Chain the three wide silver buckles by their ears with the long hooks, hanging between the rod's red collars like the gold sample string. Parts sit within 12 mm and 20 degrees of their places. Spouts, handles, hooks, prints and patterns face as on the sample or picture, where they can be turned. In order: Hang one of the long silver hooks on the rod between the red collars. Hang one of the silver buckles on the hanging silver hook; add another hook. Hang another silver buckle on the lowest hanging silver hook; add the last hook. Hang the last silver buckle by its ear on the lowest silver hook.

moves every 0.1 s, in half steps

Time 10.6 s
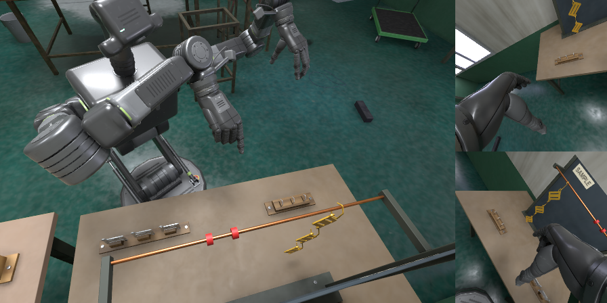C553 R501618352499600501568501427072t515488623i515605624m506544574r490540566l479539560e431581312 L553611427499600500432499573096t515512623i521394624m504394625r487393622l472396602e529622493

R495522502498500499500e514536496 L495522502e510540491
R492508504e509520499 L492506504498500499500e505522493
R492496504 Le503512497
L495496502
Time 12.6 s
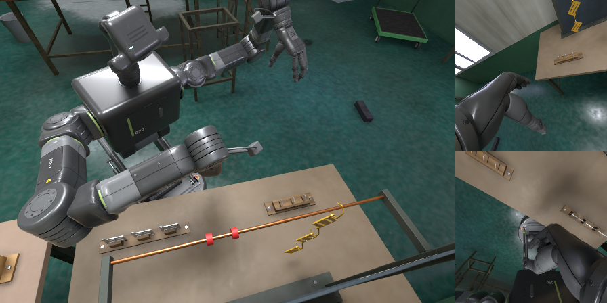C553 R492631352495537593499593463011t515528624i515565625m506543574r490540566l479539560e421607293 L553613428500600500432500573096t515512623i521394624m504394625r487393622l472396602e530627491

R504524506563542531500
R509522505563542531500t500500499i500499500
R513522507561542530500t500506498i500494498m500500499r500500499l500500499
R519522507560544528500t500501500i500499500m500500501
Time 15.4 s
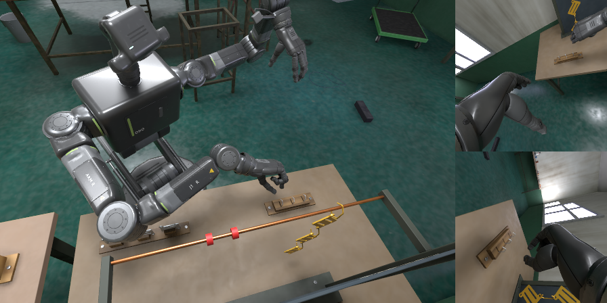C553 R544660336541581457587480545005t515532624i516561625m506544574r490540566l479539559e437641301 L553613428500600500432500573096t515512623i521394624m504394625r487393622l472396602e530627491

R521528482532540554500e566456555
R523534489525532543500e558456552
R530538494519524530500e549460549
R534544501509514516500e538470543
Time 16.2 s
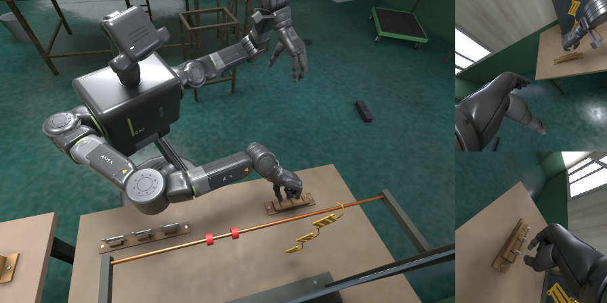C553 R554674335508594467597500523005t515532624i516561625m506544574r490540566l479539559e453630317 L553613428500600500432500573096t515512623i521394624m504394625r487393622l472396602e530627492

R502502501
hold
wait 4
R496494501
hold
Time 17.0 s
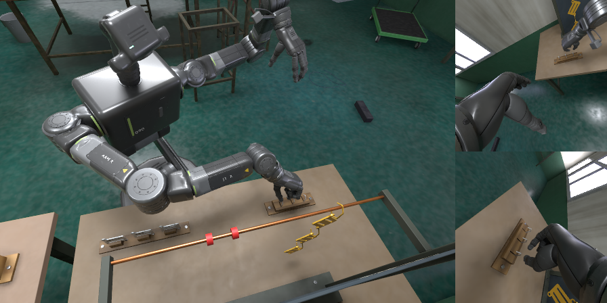C553 R554675336508594467597500524005t515532624i516561625m506544574r490540566l479539559e453629317 L553613428499600500432500573096t515512623i521394624m504394625r487393622l472396602e530627491

hold
hold
R497502501
R496508501
R496516501
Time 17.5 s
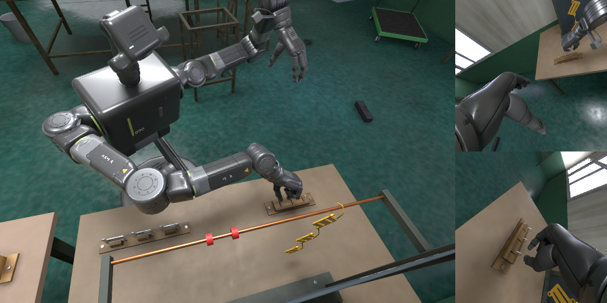C553 R554675336508594467597500524005t515532624i516561625m506544574r490540566l479539559e453630317 L553613428499600500432500573096t515512623i521394624m504394625r487393622l472396602e530627491

R496520501
R496522501
R496518501
R496512501
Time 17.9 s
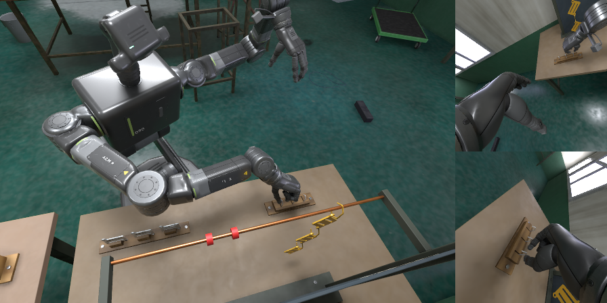C553 R553679336508594467597500524005t515532624i516561625m506544574r490540566l479539559e452632317 L553613428499600500432500573096t515512623i521394624m504394625r487393622l472396602e530627491

R496508501
hold
hold
hold
Rt500503500i500497500
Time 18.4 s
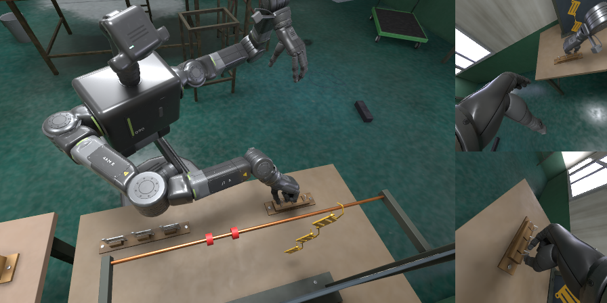C553 R553681336508594467597500524005t515532624i516561625m506544574r490540566l479539559e452633317 L553613428500600500432500573096t515512623i521394624m504394625r487393622l472396602e530627491

Rt500505500i500495500
hold
Rt500504500i501495500
Rt500504500i501495500
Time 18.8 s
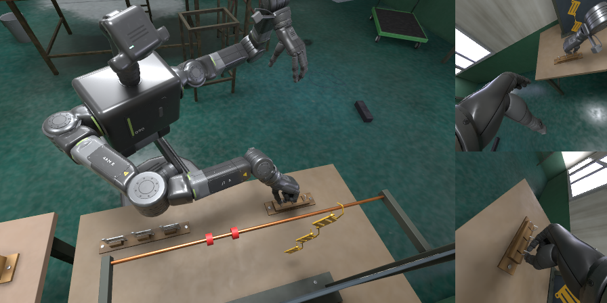C553 R553681336508594467597500524000t515537624i516556626m506543574r490540566l479539559e452633317 L553613428499600500432500573096t515512623i521394624m504394625r487393622l472396602e530627491

Rt500504500i501495500
Rt500504500i500496500
Rt500502499i500497499
Rm500500499r500500499l500500499
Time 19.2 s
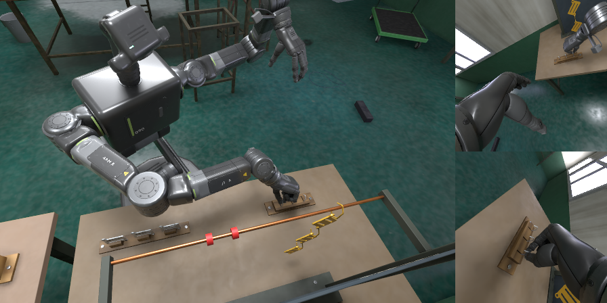C553 R553681336508594467597500524000t515539625i516553626m506543574r490540566l479539559e452633317 L553613428499600500432500573096t515512623i521394624m504394625r487393622l472396602e530627491

Rm500500498r500500498
Rm500500498l500500498
Ri500501500m500500498
R498494499 L493500495t500495501i500505501m500506500r500506500l500504502
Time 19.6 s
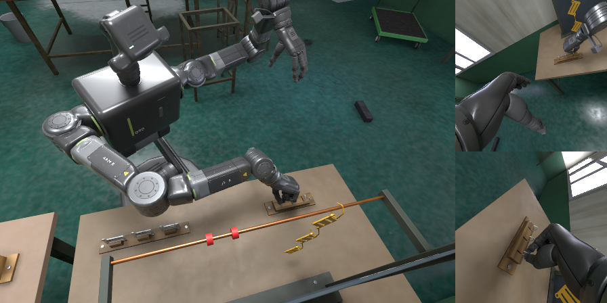C553 R553681336508594467597500524000t515537625i517550625m507544572r490540564l478539557e452633317 L553613428499600500432500573096t515512623i521395624m504394625r487393622l472396602e530627491

R498488499 L487508483497502501500t500489501i500511501m500511500r500511500l500508504
R498476499 L475522464492506506500t500489501i500512501m500512500r500512500l500508504
R496464499 L464536441487510508500t500487500i500512500m500512500r500512500e516544478
R489448494 L454548425483514511500t500488500i500511500m500512500r500512500l501506503e515548476
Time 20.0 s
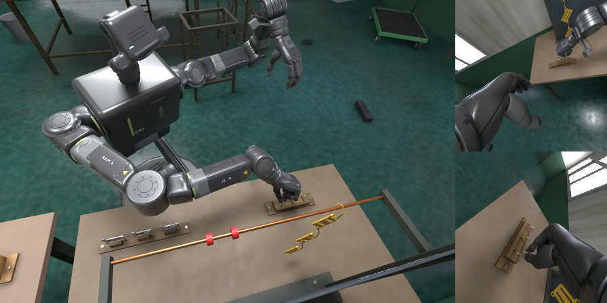C553 R553676335508594467597500524000t515537625i517550625m507544571r490540564l478539557e452631317 L548619420496600494435502576072t515497624i521410626m504409625r488409622l472404607e532631489

R477432486 L449556416483514513500t500488500i500511500m500512500r500512500l501510503e508548484
R465416473501502498500 L446558411480516514500t500487500i500511500m500512500r500512500l500514502e506548483
R455406465e465442460 L445558411480514514500t500489500i500511500m500512500r500512500l500514501e507548481
R447402458501504498500e458438458 L445558409482516515500t500490500i500512500m500512500r500512500l500511500e510544478
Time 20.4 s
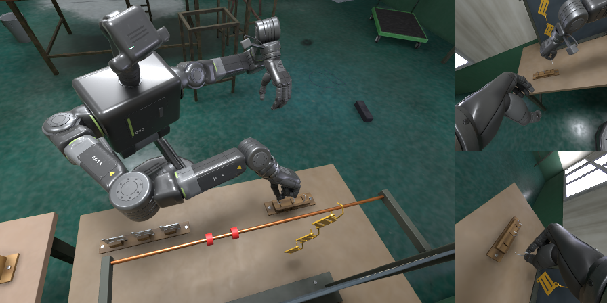C553 R547661330509594467597499523000t515537625i517550625m507544571r490540564l478539557e448624310 L538630403486598483442506582043t515482624i521424626m504424625r488424622l472421609e533639486

R445398457501504498500e456438461 L445556409482516515500t500491500i500513500m500512500r500512500l500511500e507536479
R445398457501504498500 L444554406482516515500t500491500i500512500m500511500r500511500l500511500e509526475
R445396457501504498500 L440552405484516516500t500490500i500506500m500505500r500505500l500510500e515524469
R443396457 L438546406486516514500t500496500i500503500m500504500r500504500l500505500e524534445
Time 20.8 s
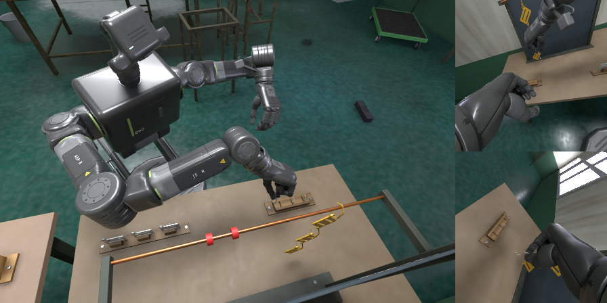C553 R537642322510594467598497520000t515537625i517550625m507544571r490540564l478539557e439613303 L527641385474593476451509587020t515471625i521437626m504436625r488435622l472434609e535643482

R443398457502504501500 L438544406489514513500t500496500e529550419
R445396457500504500500 L434540405492514512500t500498499i500503499m500502499l500501500
R445398457501504498500 L432538404494514511500t500498500i500501500m500501500
R445398457501504498500 L428534405497514509500
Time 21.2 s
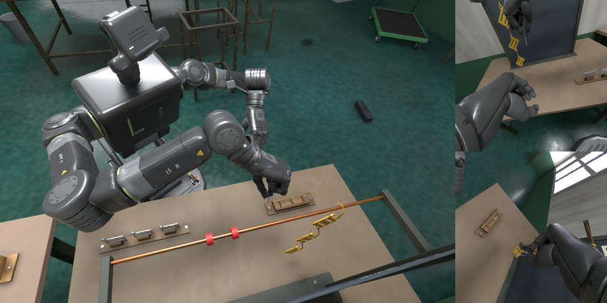C553 R527623314509594467598496518000t515537625i517550625m507544571r490540564l478539557e430604299 L515649367464590475459509591016t515469624i521438625m504438625r488437622l472435609e540653465

R443398457501504498500 L428532405499512508500i500499500
R443396457501504498500 L425530406499512508500
R443398457501504498500e464454500 L425530406502510507500
R443396457 L422530407502510505500
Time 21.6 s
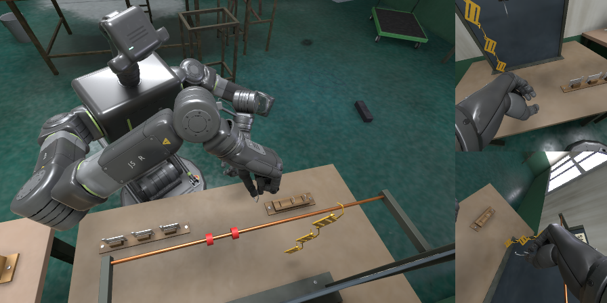C553 R516604305510594467599495515000t515537625i517550625m507544571r490540564l478539557e423597297 L500655349457588479466506594016t515469625i521438625m504438626r488437622l472435609e541662441

R443398457500504500500 L424530408505510504500
R445398457501504498500 L424530408505510504500
R448402456501504498500 L424530408505508504500
R451412451 L424530410503508503500
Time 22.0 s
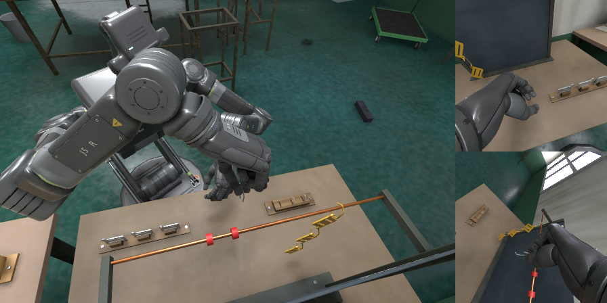C553 R507585297510594468599494513000t515537625i517550625m507544571r490540564l478539557e418588299 L486661331453587485472502596016t515469625i521438625m504438626r488437622l472435609e537666419

R459428441500502500500 L422532413503508503500
R470454428 L428538426501506503500
R482476417498502499500 L436546441502504501500
R490496420 L452546462500502500500
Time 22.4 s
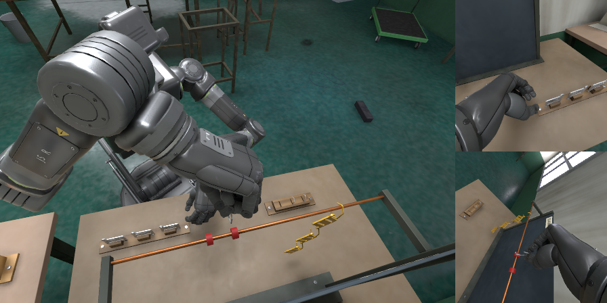C553 R501577282510594468599494512000t515537625i517550625m507544571r490540564l478539557e417584302 L473669317452587489476499597016t515469625i521438625m504438626r488437622l472435609e528669404

R495512435 L465538479
R499526455e496514488 L480524495
R500538475 L491510501
R500538489
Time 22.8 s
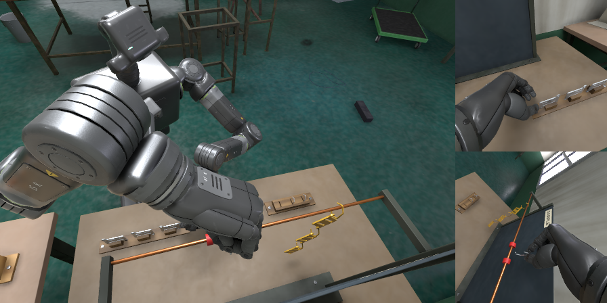C553 R501583274510594467599494512000t515537625i517550625m507544571r490540564l478539557e416586300 L469673316452587488476500597016t515469625i521438625m504438626r488437622l472435609e525672402

R499532497
R500518500
hold
hold
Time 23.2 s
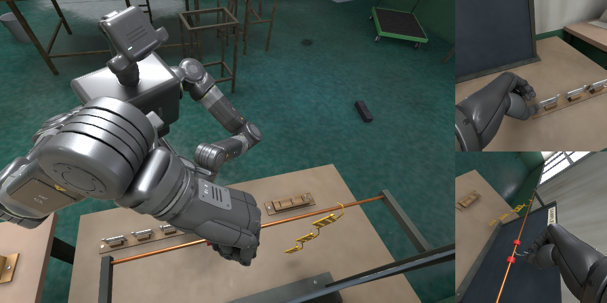C553 R501586273510594467599494512000t515537625i517550625m507544571r490540564l478539557e414590297 L469674315452587488476500597016t515469625i521438625m504438626r488437622l472435609e525672402

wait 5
R501498504 L499496504
hold
R501498504
hold
hold
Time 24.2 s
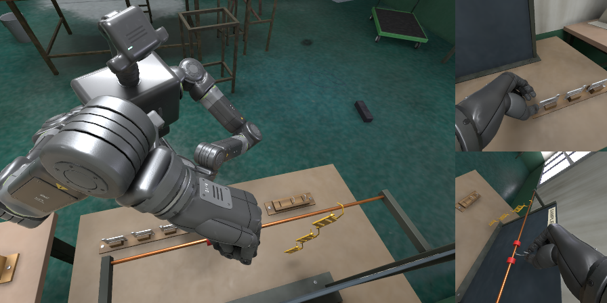C553 R502586274510594467599494512000t515537625i517550625m507544571r490540564l478539557e415590297 L469673316452587488476500597016t515469625i521438625m504438626r488437622l472435609e525672402

R497500508 L494502500
R498500512 L486508497
R496500518 L476518496
R493500521 L470524494
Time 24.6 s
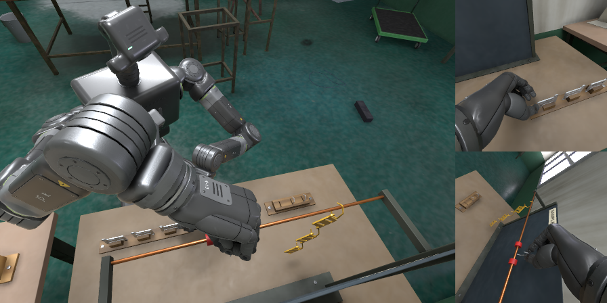C553 R502587275510594467599494512000t515537625i517550625m507544571r490540564l478539557e414590296 L467675315452587488476500597016t515469625i521438625m504438626r488437622l472435609e524673402

R491502525 L470526494
R493504525 L476524496499500502500
R496506522 L484518498
R497506516 L491512501
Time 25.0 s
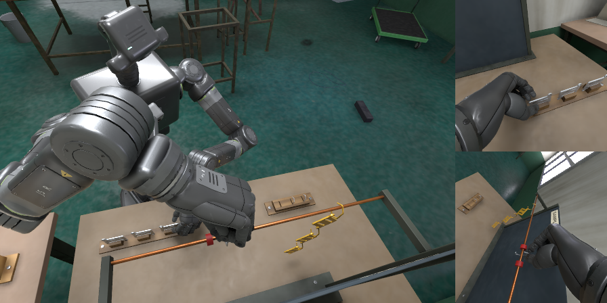C553 R500588279510594467599494512000t515537625i517550625m507544571r490540564l478539557e412591295 L462680314451586488476500597016t515469625i521438625m504438626r488437622l472435609e520676401

R497504509 L497504501
R499504508
R501502504
hold
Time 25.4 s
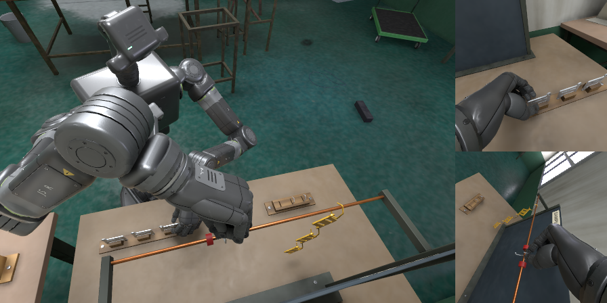C553 R500589280510594467599494512000t514537625i517549625m507544571r490540564l478539557e411592294 L462681314451586488476500597016t515469625i521438625m504438626r488437622l472435609e520677401

hold
R501498503t501502499i500501500 Lt500494500i500505500m500505500r500505500l500506500
R501496504t500501500i500501500
R501490504t500499500 Lt500494500i500505500m500506500r500505500l500506500
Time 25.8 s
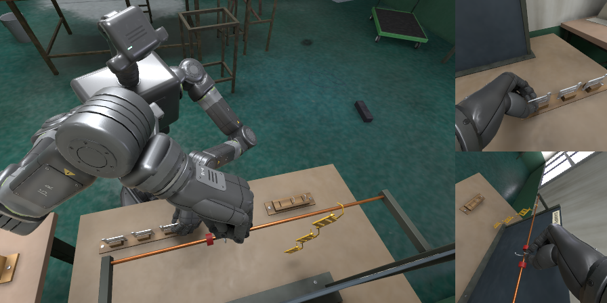C553 R500589280510594467599494512000t514535625i517549625m507544571r490540564l478539557e412592294 L462681314451586488476500597007t515464625i521442625m504442626r488442622l472441610e520677401

R498482506t500499500i500503501 L499498502t500495500i500505500m500506500r500506500l500506500
R492472510503504499500t500498499i499504501 Lt500495500i500505500m500506500r500505500l500506500
R485468514505506498500t500498500i499505502 Lt500495500i500505500m500505500r500506500
R473472518511514493500t501492499i498514501m500500501r500500501l500500501 Lt500497499i500501500m500501499r500506500l501504500
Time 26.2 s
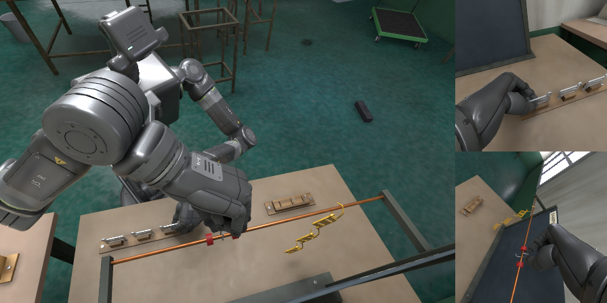C553 R499584282510595469599493509000t514533625i517552626m507544571r490540564l478539557e412590296 L462681314451586488476500597000t515461625i521446626m504447627r487448622l472447610e520677401

R461480520517520489500t501491500i498516501m500500502e460496488 Lt500492497i500502499m500502498
R450488523522526486500t501495500i499511500r500500502l501500502e443506480 Lt501489496i500503498m500503498
R445494523524528485500t500500501m500500502 Lt501491497
R443498524525530483500t500503500 Lt501491497i499506498m500505498r500501500l500502500
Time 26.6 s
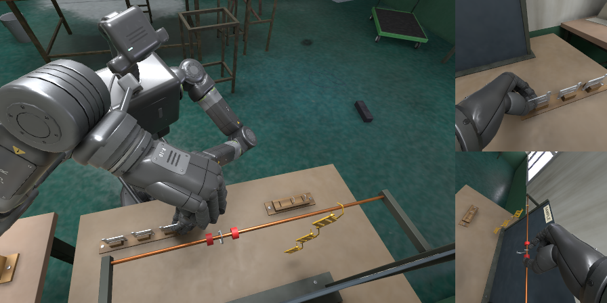C553 R489583286514597480598484491012t515527625i515564626m507544574r490540566l479539559e402590292 L462681314451586488476500597000t515459624i521445625m504446626r487452622l473449610e520677401

R445500525525532483500 L499496502
R448504522527532484500i500500499 L499490502
R451510519526532486500 L501482503i500505498
R456520512526530486500 L507468505
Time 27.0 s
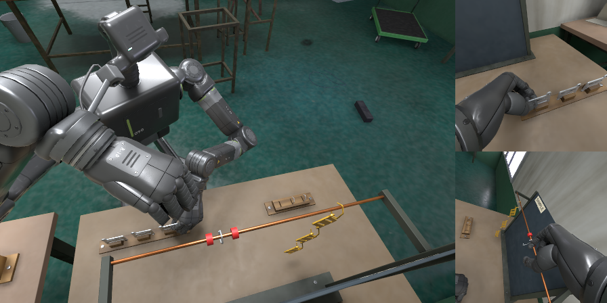C553 R480584290522597493592477467010t515529624i516564625m507544574r490540566l479539559e391594289 L462679314451586488476500597000t515459624i521446625m503446626r487452622l473451610e520676400

R459526507526530486500 L518460509
R461534503527530484500 L542458515498500499500
R463536504525530483500 L569464522496500499500
R465536504524530485500 L594472529494500500500
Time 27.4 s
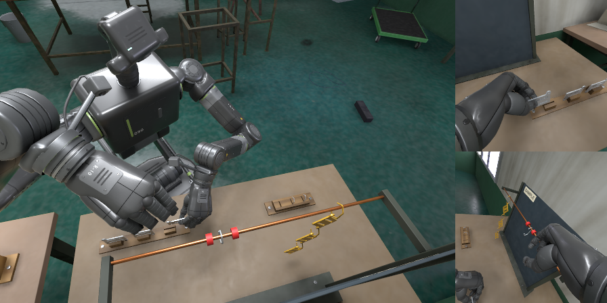C553 R473591290532595504580475446010t515529624i516564625m507544574r490540566l479539559e380601286 L471672316452586487476502597000t515459624i521446625m503447626r487452622l473451610e525673402

R465536504526530486500 L607476533494500500500
R463536504526530486500 L615480536494500500500
R463538504525530483500e440530502 L615480536494500500500
R463536504525530483500 L615480536494498500500
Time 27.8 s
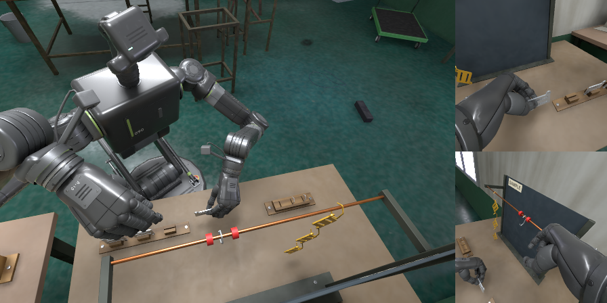C553 R466598291543589512565478427010t515529624i516564625m507544574r490540566l479539559e369607285 L493669323451586483476506597000t515459624i521446625m503447626r487452622l473451610e533671416

R463538504526532486500 L615480536494498500500
R463536504526532486500 L616480537494498500500
R463538502524530485500 L616480537494498500500
R463538504525530483500 L616480537494498500500
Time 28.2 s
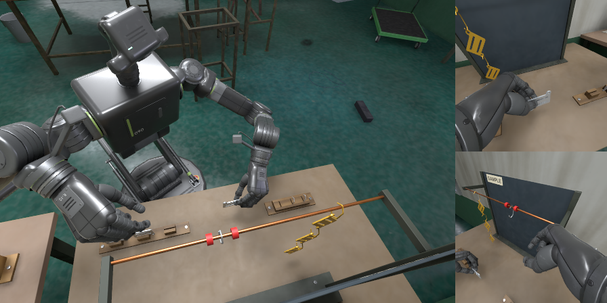C553 R460605291554583516549485414010t515529624i516564625m507544574r490540566l479539559e359613287 L512666328452585479475509596000t515459624i521446625m503447626r487452622l473451610e538667429

R463538504525530483500 L615480536494500500500
R463536504524530485500 L613480535494500500500
R465534504524528487500 L615480536494500500500
R473526503519522490500 L615480536492498499500
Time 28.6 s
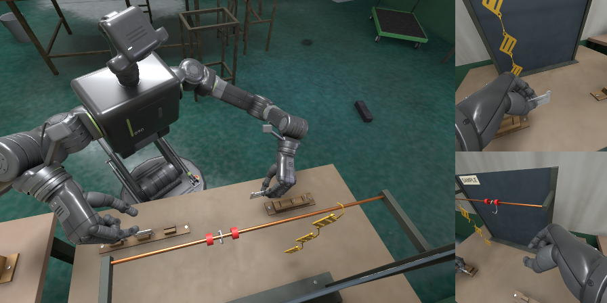C553 R453612292566573517528497404010t515529624i516564625m507544574r490540566l479539559e349618290 L537662336452584475474514596000t515459624i521446625m503447626r487452622l473451610e540664437

R482516504513514492500 L610482537490498499500
L601488538484498498500
R497502503 L592494541477500498500e499500532
L578502542471502498500
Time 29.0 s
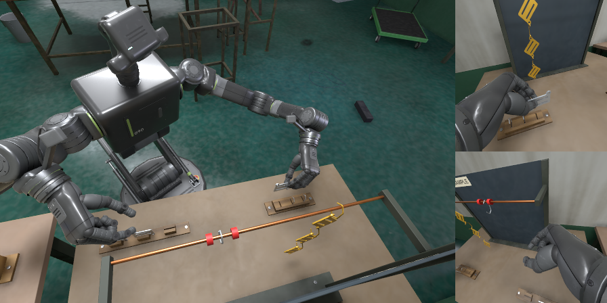C553 R452614292569571517524500403010t515529624i516564625m507544574r490540566l479539559e346619292 L556660342453581465474525593000t515459624i521446625m503447626r487452622l473451610e541662442

R499498502 L571506544465502498500
L564508542463502497500
L558508540465502498500
L544506530472502496500
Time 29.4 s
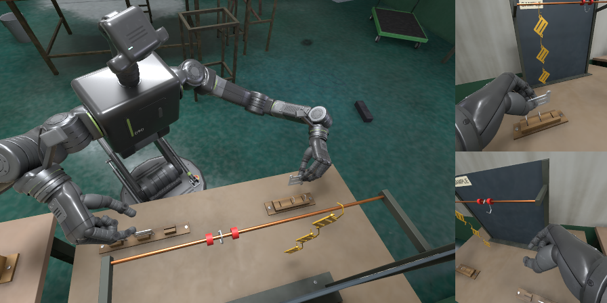C553 R452614292569571517524500403010t515529624i516564625m507544574r490540566l479539559e346619292 L568661349453571448475546585000t515459624i521446625m503447626r487452622l473451610e538667447

L529504521480502497500
L513500511
hold
L499498502500500500500
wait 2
